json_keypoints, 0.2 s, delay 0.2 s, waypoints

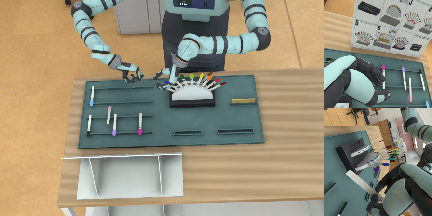R 530 -190 153, 37 27 -89, -20 96 20, 0, tips 15 28 91, 16 45 91, 6 37 56. L 570 -88 236, -3 -86 -51, -73 -33 60, 16, tips 13 -25 104, 20 -53 105, 5 -54 105. Base. Camera 1625 192 1605, -56 -14 -82, -17 98 -6
{"right": {"points": [485.7, -221.8, 259.6, 532.3, -199.7, 150.8, 528.3, -180.2, 154.9], "thumb": [14.6, 27.7, 90.6], "index": [15.8, 44.6, 91.1], "middle": [5.7, 36.6, 55.6]}, "left": {"points": [573.3, 15.2, 296.6, 556.7, -94.0, 246.4, 582.9, -82.1, 224.7], "thumb": [12.8, -25.0, 104.2], "index": [19.9, -53.4, 105.5], "middle": [5.4, -53.9, 105.2]}, "base": [0.0, 0.0, 0.000]}

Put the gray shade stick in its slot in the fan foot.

{"right": {"points": [486.0, -221.5, 259.4, 532.6, -199.6, 150.5, 528.5, -179.8, 154.7], "thumb": [15.1, 31.0, 89.1], "index": [15.5, 43.9, 90.5], "middle": [5.6, 36.6, 55.9]}, "left": {"points": [571.5, 2.3, 286.8, 555.1, -106.8, 236.5, 581.0, -95.0, 215.0], "thumb": [12.7, -26.4, 103.7], "index": [19.9, -53.8, 105.3], "middle": [5.7, -53.1, 105.0]}, "base": [0.3, 0.2, 0.001]}
